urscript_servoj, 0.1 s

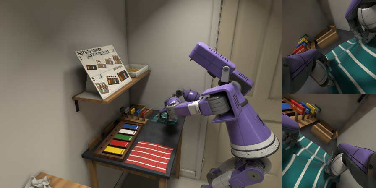R joints 58 31 -18 84 34 -70 4, 613 -268 54, 0 0 -100, 99 16 0, 0, tips 15 35 123, 20 53 123, 5 47 125, -13 47 122. L joints 91 -5 -88 64 29 -79 87, 568 -119 29, -1 -1 -100, -98 -19 1, 40, tips 15 -19 124, 21 -74 126, 4 -74 125, -13 -75 122. Torso joints 424. Base. Camera -151 1131 792, 58 -74 -34, -79 -61 -2
servoj([1.0154, 0.5358, -0.3167, 1.4673, 0.5982, -1.2168, 0.0688]) # right
rq_move(255) # right
set_thumb([0.015, 0.035, 0.123]) # right
set_index([0.020, 0.053, 0.123]) # right
set_middle([0.005, 0.047, 0.125]) # right
set_ring([-0.013, 0.047, 0.122]) # right
servoj([1.5879, -0.0879, -1.5414, 1.1201, 0.4995, -1.3730, 1.5271]) # left
rq_move(149) # left
set_thumb([0.015, -0.019, 0.124]) # left
set_index([0.021, -0.074, 0.126]) # left
set_middle([0.004, -0.074, 0.125]) # left
set_ring([-0.013, -0.075, 0.122]) # left
set_torso([0.424])
set_base([0.000, 0.000, 0.0000])

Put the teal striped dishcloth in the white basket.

set_thumb([0.017, 0.051, 0.117]) # right
set_index([0.020, 0.047, 0.121]) # right
set_middle([0.005, 0.041, 0.123]) # right
servoj([1.5755, -0.0966, -1.5490, 1.0989, 0.4813, -1.3616, 1.5396]) # left
rq_move(148) # left
